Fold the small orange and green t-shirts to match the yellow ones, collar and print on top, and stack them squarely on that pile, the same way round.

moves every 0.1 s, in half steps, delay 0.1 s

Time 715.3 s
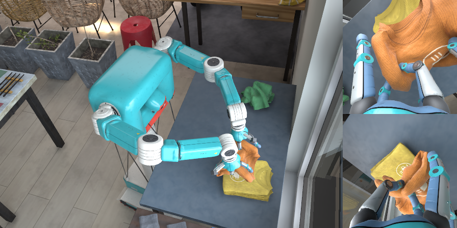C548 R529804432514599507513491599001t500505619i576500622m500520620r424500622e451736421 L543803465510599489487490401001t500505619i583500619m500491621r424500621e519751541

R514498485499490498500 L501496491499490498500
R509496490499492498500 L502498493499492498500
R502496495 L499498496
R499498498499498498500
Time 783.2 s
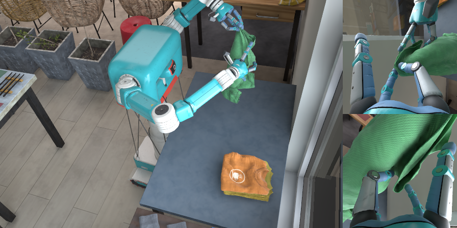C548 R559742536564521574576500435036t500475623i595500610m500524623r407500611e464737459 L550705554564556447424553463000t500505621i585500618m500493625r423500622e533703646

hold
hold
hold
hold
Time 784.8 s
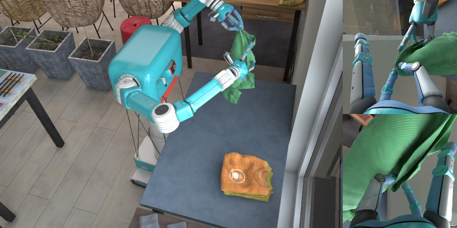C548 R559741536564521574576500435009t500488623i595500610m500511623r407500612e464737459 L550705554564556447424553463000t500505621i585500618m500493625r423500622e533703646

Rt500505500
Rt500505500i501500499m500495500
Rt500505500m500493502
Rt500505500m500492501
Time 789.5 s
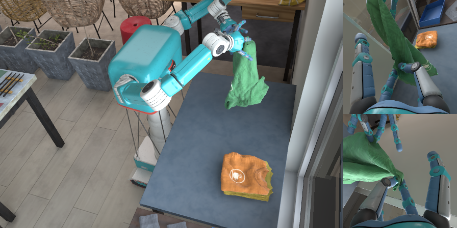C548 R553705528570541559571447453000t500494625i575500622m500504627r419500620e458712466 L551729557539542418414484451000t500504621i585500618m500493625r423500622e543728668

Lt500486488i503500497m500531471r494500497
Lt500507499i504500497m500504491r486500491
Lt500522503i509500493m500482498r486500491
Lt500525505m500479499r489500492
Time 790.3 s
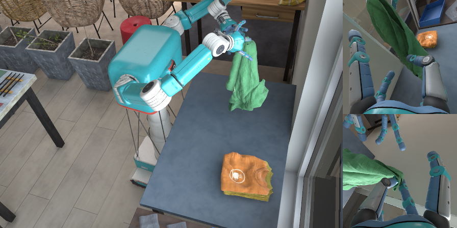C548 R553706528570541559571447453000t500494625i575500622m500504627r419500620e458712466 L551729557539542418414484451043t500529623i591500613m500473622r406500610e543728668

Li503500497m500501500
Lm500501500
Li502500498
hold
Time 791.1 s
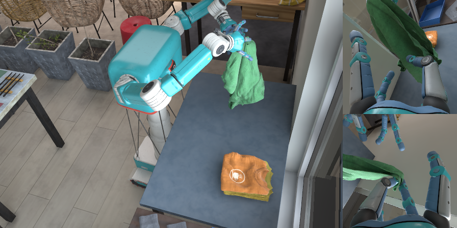C548 R553706528570541559571447453000t500494625i575500622m500504627r419500620e458712466 L551729557539542418414484451040t500527623i590500614m500473623r404500608e543728668

hold
Li503500497
Li503500497
Li503500497
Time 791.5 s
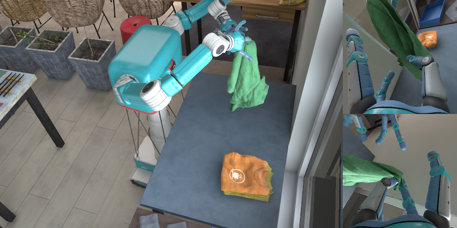C548 R553706528570541559571447453000t500494625i575500622m500504627r419500620e458712466 L551729557539542418414484451040t500527623i593500611m500473623r404500608e543728668

L498498507
R497496503495500497500 L496498517499500502500
R497494503488498493500 L491502531495498505500e487500536
R495492503483498490500 L487506545494498508500
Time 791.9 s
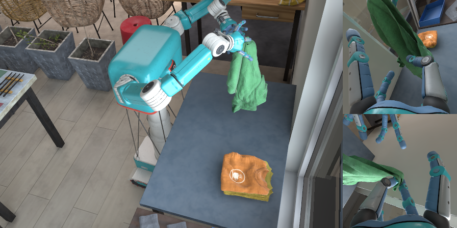C548 R554706528570541559570446454000t500494625i575500622m500504627r419500620e458712467 L551729559539542418415484451040t500527623i593500611m500473623r404500608e542729670

R495494503481498488500 L487512553494498510500
R495494503478496487500e491484506 L487516555495500512500
R497494503476496486500 L489520552493500514500
R495494503472498487500 L488524549492498517500
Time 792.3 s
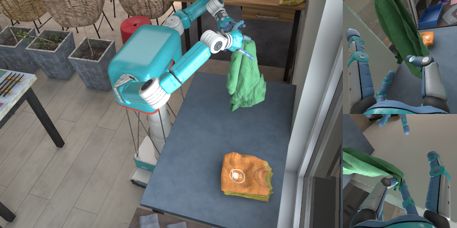C548 R553705529572543554566435464000t500494625i575500622m500504627r419500620e457710468 L548732569537541417417476451040t500527623i593500611m500473623r404500608e537730682

R494494501472498488500 L489530544490496517500
R493494504472496488500 L490536540490498519500
R495496503470496489500 L491542537490498519500
R495496503470496489500 L490548535490498519500
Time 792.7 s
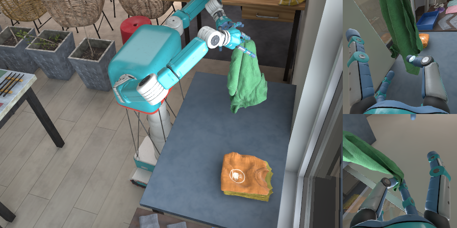C548 R552704529575547547561423480000t500494625i575500622m500504627r419500620e455706469 L546739579534540415421462451040t500527623i593500611m500473623r404500608e529733695

R493496504472496488500 L490554534492498518500
R493496504474496488500 L491556529492498518500
R494496501477498489500 L493550520492498517500
R496498501482498494500 L495536514495498512500
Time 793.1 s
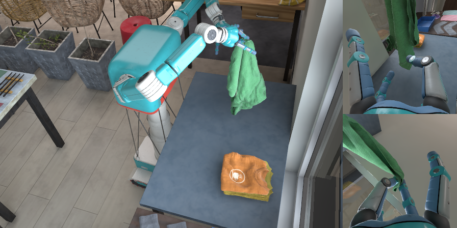C548 R551704529578549539554416498000t500494625i575500622m500504627r419500620e455704471 L544750586530538412428448453040t500527623i593500611m500473623r404500608e519734704

R499496502489498497500 L498522507498500507500e500526508
R498496500495500497500 L499510504499500502500e503528505
hold
L498496500
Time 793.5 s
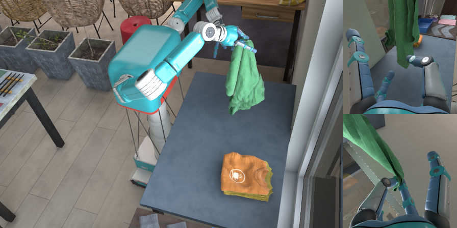C548 R551704529579550535551414507000t500494625i575500622m500504627r419500620e454703472 L544757588528537412432443454040t500527623i593500611m500473623r404500608e518738706

L496496499500500500500
L498498500
hold
hold
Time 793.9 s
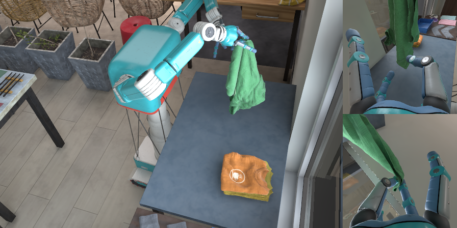C548 R551704529579550535551414507000t500494625i575500622m500504627r419500620e454703472 L543757588528537412432443454040t500527623i593500611m500473623r404500608e518738706

hold
hold
hold
hold
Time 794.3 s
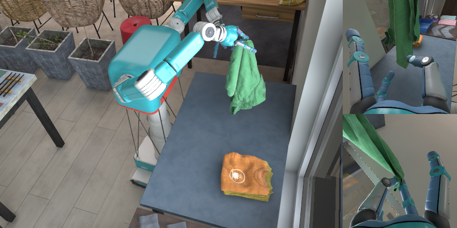C548 R551704529579550535551414507000t500494625i575500622m500504627r419500620e454703472 L543757588528537412432443454040t500527623i593500611m500473623r404500608e518738706

hold
hold
hold
hold
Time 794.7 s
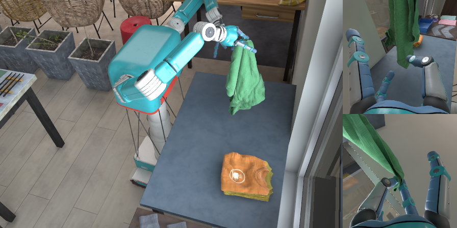C548 R551704529579550535551414507000t500494625i575500622m500504627r419500620e454703472 L543757588528537412432443454040t500527623i593500611m500473623r404500608e518738706

hold
hold
hold
hold
hold
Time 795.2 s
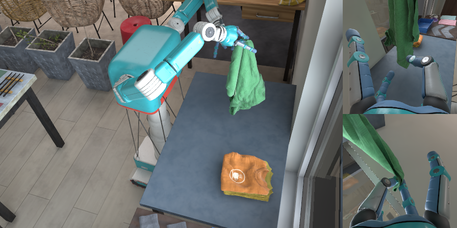C548 R551704529579550535551414507000t500494625i575500622m500504627r419500620e454703472 L543757588528537412432443454040t500527623i593500611m500473623r404500608e518738706

hold
hold
hold
hold
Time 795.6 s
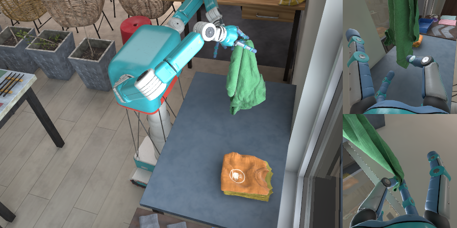C548 R551704529579550535551414507000t500494625i575500622m500504627r418500620e454703472 L543757588528537412432443454040t500527623i593500611m500473623r404500608e518738706

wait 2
L499500494499504496500t500503500m500497500
L499502488499508494500
L503504479498512490500t500502500
L503504472498516486500
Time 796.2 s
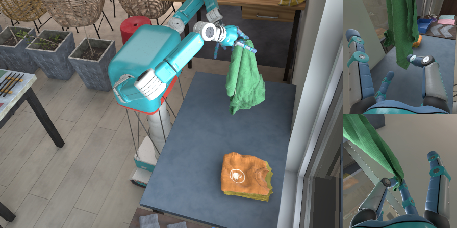C548 R551704529579550535551414507000t500494625i575500622m500504627r418500620e454703472 L543757586526536411429444457044t500529623i593500611m500472623r404500608e519740705

L501506465497522482500
L502508460497524480500
L502508460496524478500
L503508462496524478500
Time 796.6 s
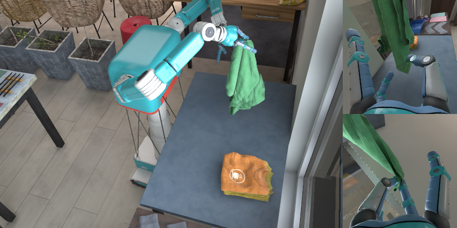C548 R551704529579550535551414507000t500494625i575500622m500504627r418500620e454703472 L544759579517532407417453469046t500530623i593500611m500470623r404500608e527747700

L501508463495524479500
L501506463495524479500
L501506463496524478500
L501506463495524479500
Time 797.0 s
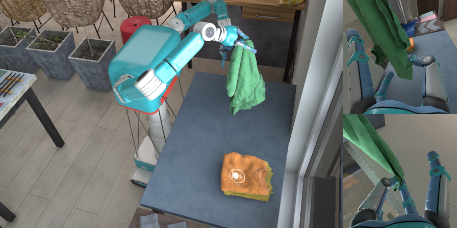C548 R551704529579550535551414507000t500494625i575500622m500504627r418500619e454703472 L544761570504528404407466486046t500530623i593500611m500470623r404500608e535754693

L499506463492524477500
L499506463492524477500
L499506465492522477500
L497504466490522478500
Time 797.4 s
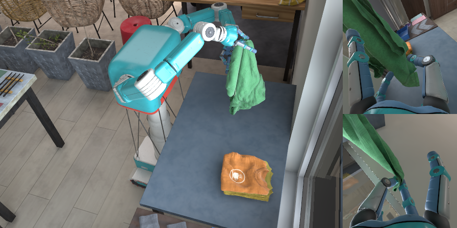C548 R551704529579550535551414507000t500494625i575500622m500504627r418500619e454703472 L544764562490524404402481505046t500530623i593500611m500470623r404500608e540765683

L496504470491520482500
L497504474494518483500
L497502480495514487500
L497500486498510490500
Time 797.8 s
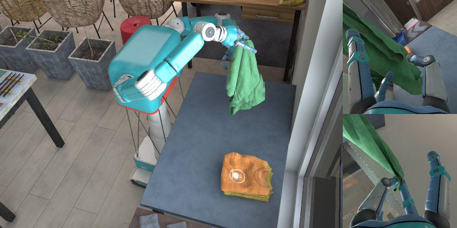C548 R551704529579550535551414507000t500494625i575500622m500504627r418500619e454703472 L544765555478521405402495521046t500530623i593500611m500470623r404500608e543775674

hold
hold
hold
hold
hold
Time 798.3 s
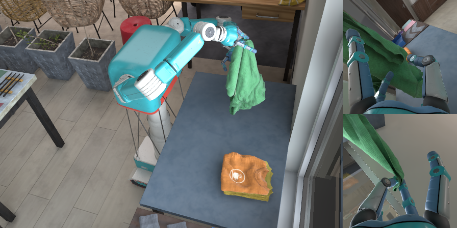C548 R551704529579550535551414507000t500494625i575500622m500504627r418500619e454703472 L544765553475521406403500526046t500530623i593500611m500470623r404500608e544777671

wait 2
L496500491t500504500m500496500
L493502479e506496484
L490504469t500503500m500497500e509496477
L489506466e508498475
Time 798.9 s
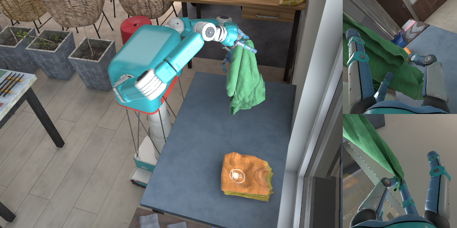C548 R551704529579550535551414507000t500494625i575500622m500504627r417500619e454703472 L543766550475521405403500525052t500533623i593500611m500467623r404500608e544776669

L489508466e509498469
L489506466
L490504469
L492502477
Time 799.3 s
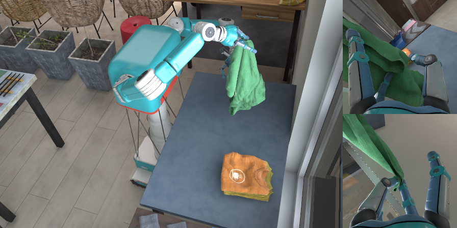C548 R551704529579550535551414507000t500494625i575500622m500504627r417500619e454703472 L541768543475521406403500526053t500533623i593500611m500467623r404500608e546776663

L495502487
hold
hold
hold
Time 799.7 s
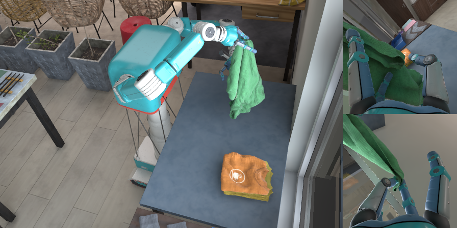C548 R551704529579550535551414507000t500494625i575500622m500504627r417500619e454703472 L540769540475521405403499525053t500533623i593500611m500467623r404500608e547776660

hold
hold
hold
hold
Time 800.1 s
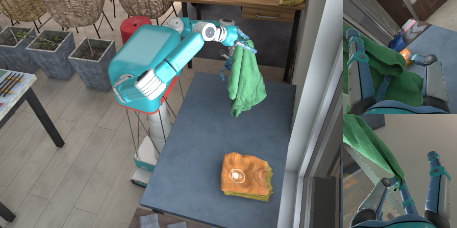C548 R551704529579550535551414507000t500494625i575500622m500504627r417500619e454703472 L540769540475521405403500525053t500533623i593500611m500467623r404500608e547776660

hold
hold
Lt500494500m500505500
hold
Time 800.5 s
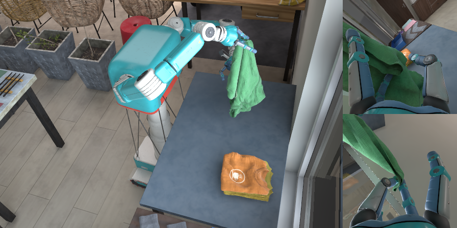C548 R551704529579550535551414507000t500494625i575500622m500504627r417500619e454703472 L540769540475521405403500525053t500533623i593500611m500467623r404500608e547776660

Lt500494500m500505500
Lt500494500m500505500
Lt500494500m500505500
Lt500494500m500505500
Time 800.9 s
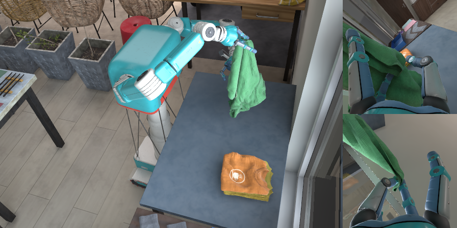C548 R551704529579550535551414507000t500494625i575500622m500504627r417500619e454703472 L540769540475521405403500525039t500525623i593500611m500473623r404500608e547776660

Lt500494500m500505500
Lt500494500m500505500
Lt500494500m500505500
Lt500494500m500505500
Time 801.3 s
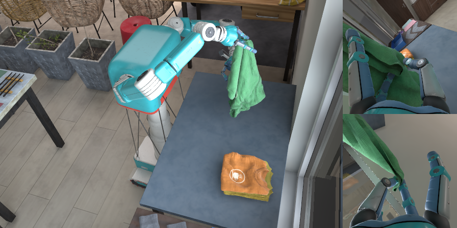C548 R551704529579550535551414507000t500494625i575500622m500504627r417500619e454703472 L540769540475521405403500525026t500518623i593500611m500479623r404500608e547776660

Lt500494500m500505500
Lt500494500m500505500
Lt500494500m500505500
Lt500494500m500505500
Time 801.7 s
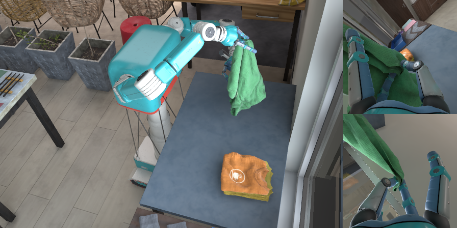C548 R551704529579550535551414507000t500494625i575500622m500504627r417500619e454703472 L540769540475521405403500525013t500510624i593500611m500484623r404500608e547776660

Lt500494500m500505500
Lt500494500m500506500
Lt500494500m500506500
Lt500495499m500506499
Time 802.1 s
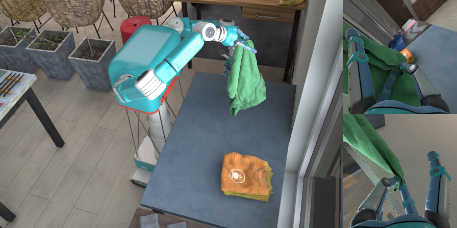C548 R551704529579550535551414507000t500494625i575500622m500504627r417500619e454703472 L540769540475521405403500525001t500504624i593500611m500489624r404500608e547776660

Lm500507499
Lm500509500
Lt500491495m500511494r500500501
Lt500478485i501500500m500529478r502500502
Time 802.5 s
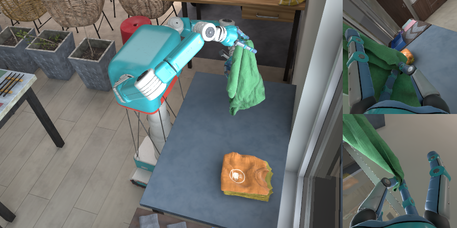C548 R551704529579550535551414507000t500494625i575500622m500504627r417500619e454703472 L540769540475521405403500525000t500503625i594500611m500490627r404500608e547776660

Lt500468474i498500502m500541459r504500504
Lt500467469i495500504m500544452r505500504
Li495500504r505500504
Lt500468470i494500504r505500504
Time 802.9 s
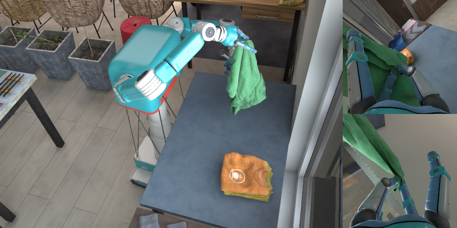C548 R551704529579550535551414507000t500494625i575500622m500504627r417500619e454703472 L540769540475521405403500525000t500500623i591500613m500490626r408500612e547776660

Lt500470472i495500503r505500504
Li495500503r506500504
Li494500503r506500504
Li494500503r505500503
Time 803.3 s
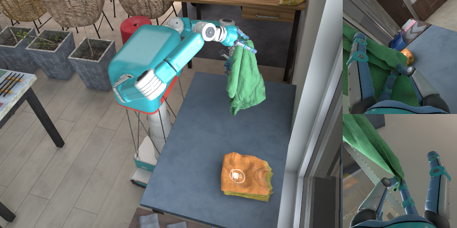C548 R551704529579550535551414507000t500494625i575500622m500504627r417500619e454703472 L540769540475521405403500525000t500498622i585500617m500490626r414500617e547776660

Li494500503r505500503
Li494500503
Lr504500502
hold
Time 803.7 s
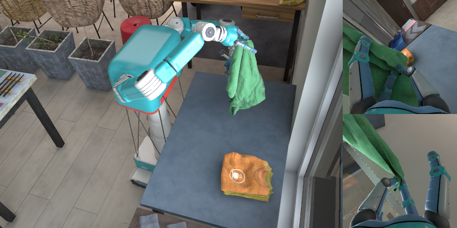C548 R551704529579550535551414507000t500494625i575500622m500504627r417500619e454703472 L540769540475521405403500525000t500498622i578500621m500490626r419500620e547776660

Lr503500501
Lr503500501
Lr503500501
hold
hold
hold
hold
hold
hold
hold
hold
hold
hold
hold
hold
hold
hold
hold
Lm500545452
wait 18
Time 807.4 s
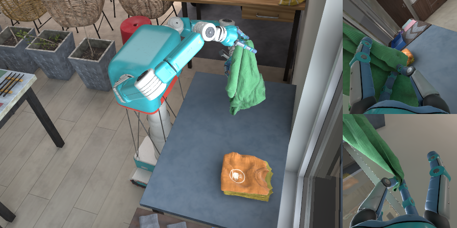C548 R551704529579550535551414507000t500494625i575500622m500504627r417500619e454703472 L540769540475521405403500525000t500498622i576500622m500490626r424500622e547776660

hold
hold
hold
hold
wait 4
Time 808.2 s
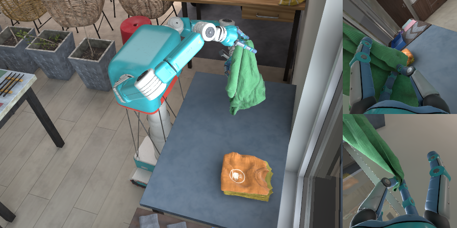C548 R551704529579550535551414507000t500494625i575500622m500504627r417500619e454703472 L540769540475521405403500525000t500498622i576500622m500490626r424500622e547776660

hold
hold
hold
hold
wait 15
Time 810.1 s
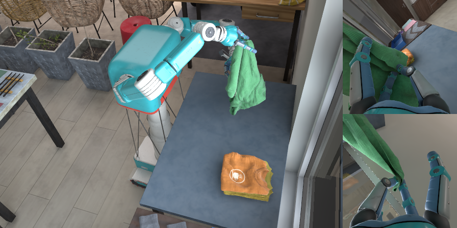C548 R551704529579550535551414507000t500494625i575500622m500504627r417500619e454703472 L540769540475521405403500525000t500498622i576500622m500490626r424500622e547776660

hold
hold
hold
hold
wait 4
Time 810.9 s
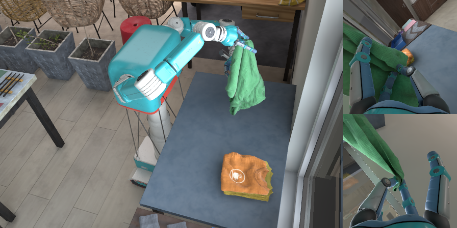C548 R551704529579550535551414507000t500494625i575500622m500504627r417500619e454703472 L540769540475521405403500525000t500498622i576500622m500490626r424500622e547776660

hold
hold
hold
hold
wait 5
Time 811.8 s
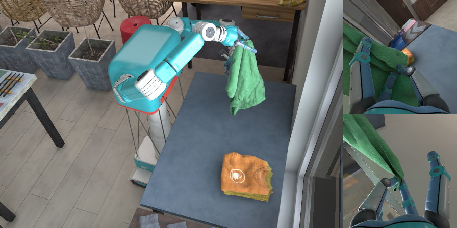C548 R551704529579550535551414507000t500494625i575500622m500504627r417500619e454703472 L540769540475521405403500525000t500498622i576500622m500490626r424500622e547776660

hold
hold
hold
hold
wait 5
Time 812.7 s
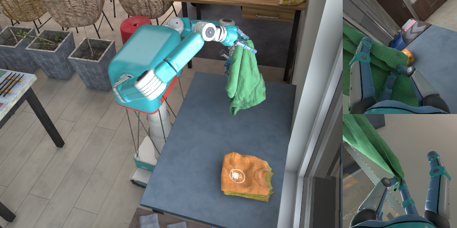C548 R551704529579550535551414507000t500494625i575500622m500504627r417500619e454703472 L540769540475521405403500525000t500498622i576500622m500490626r424500622e547776660

hold
hold
hold
hold
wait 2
